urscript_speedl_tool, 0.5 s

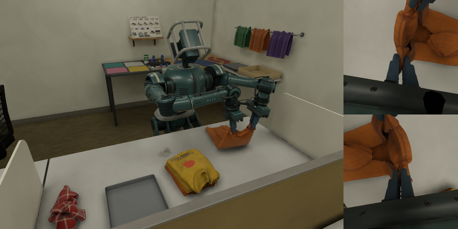R 309 548 896, 16 99 3, 24 -1 -97, 4. L 410 539 918, -17 99 -4, -26 0 97, 8. Base. Camera 706, 0 46 89, 100 0 0

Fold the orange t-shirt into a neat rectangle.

speedl(in_tool([0.000, -0.002, -0.002, -0.01, -0.01, 0.00]), a=5) # right
rq_move(255) # right
speedl(in_tool([0.001, 0.003, -0.003, 0.00, 0.00, 0.00]), a=5) # left
rq_move(242) # left
set_base([0.000, 0.000, 0.000])
